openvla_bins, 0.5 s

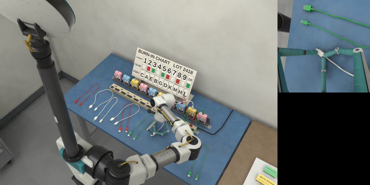R 100 276 1792, -22 79 57, 74 -25 63, 16, tips 0 -27 167, 7 4 168, -7 3 168. Base. Camera 2300, -4 -66 -75

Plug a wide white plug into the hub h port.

129 125 126 128 128 128 16 128 136 128 130 130 128 126 129 128 128 128 128
